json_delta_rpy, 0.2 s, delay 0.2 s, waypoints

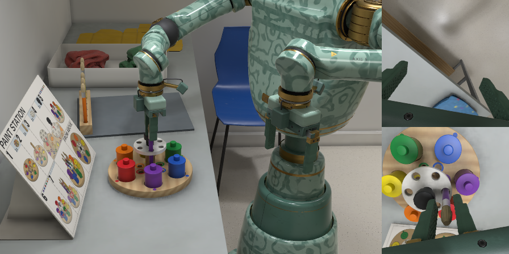R 505 -64 155, 2 0 -100, 19 98 1, 25. L 410 370 272, 1 0 -100, 0 100 0, 110. Base. Camera 1136 1109 843, -49 -75 -45, -84 54 1

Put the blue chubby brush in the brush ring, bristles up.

{"right": {"position": {"x": 0.0, "y": -0.6, "z": 42.0}, "rotation": {"roll": -0.1, "pitch": 0.5, "yaw": 0.0}}, "left": {"position": {"x": -0.1, "y": -0.1, "z": 0.0}, "rotation": {"roll": 0.1, "pitch": 0.5, "yaw": 0.1}}, "base": {"forward": 0.2, "left": -0.1, "turn_left": 0.0}}
